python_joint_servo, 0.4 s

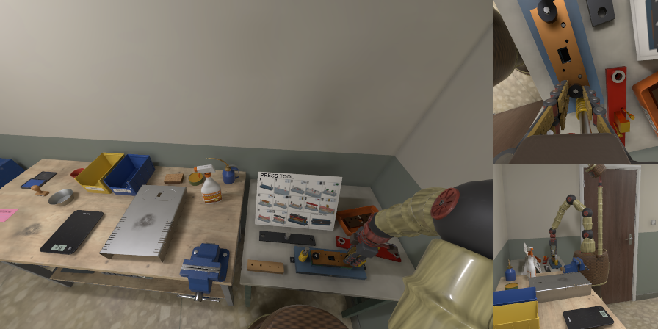R joints 35 0 39 112 0 29 -107, 369 -241 937, 0 0 -100, 95 -32 0, 27. Torso joints 255. Base. Camera 59 192 1753, 73 3 -68, 5 -100 0
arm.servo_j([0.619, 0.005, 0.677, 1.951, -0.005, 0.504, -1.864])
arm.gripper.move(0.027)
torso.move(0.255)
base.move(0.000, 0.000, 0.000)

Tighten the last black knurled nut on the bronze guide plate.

arm.servo_j([0.619, 0.005, 0.677, 1.948, -0.004, 0.512, -0.976])
arm.gripper.move(0.016)
